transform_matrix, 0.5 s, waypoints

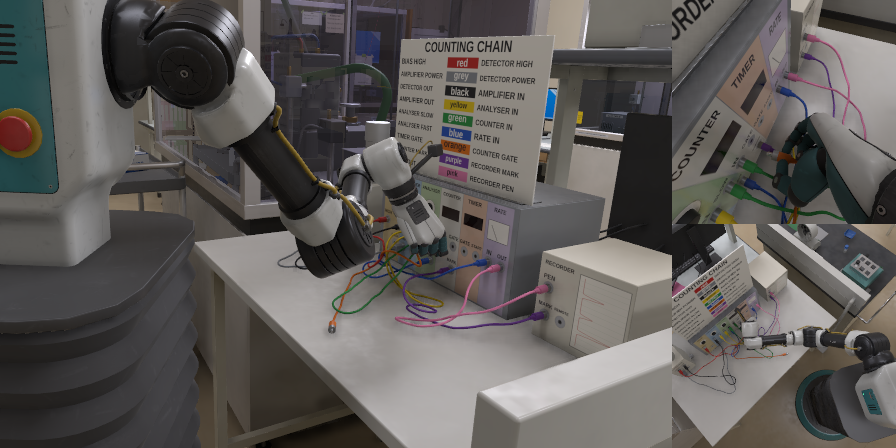R 480 -551 901, 58 -20 -79, -74 -52 -42, 2, tips 18 34 107, 18 57 108, 7 45 63, -10 43 56, -22 41 51. Base. Camera -651 -347 1266, 96 -1 -27, 0 -100 3
matrix: 0.324 -0.744 0.585 0.480 -0.831 -0.520 -0.201 -0.551 0.453 -0.420 -0.786 0.901; gripper: 0.002; thumb: 0.018 0.034 0.107; index: 0.018 0.057 0.108; middle: 0.007 0.045 0.063; ring: -0.010 0.043 0.056; little: -0.022 0.041 0.051
base: 0.000 0.000 0.000

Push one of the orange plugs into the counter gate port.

matrix: 0.236 -0.784 0.575 0.482 -0.843 -0.459 -0.281 -0.559 0.484 -0.418 -0.769 0.894; gripper: 0.000; thumb: 0.017 0.039 0.104; index: 0.019 0.050 0.104; little: -0.021 0.041 0.052
base: 0.000 0.000 0.001
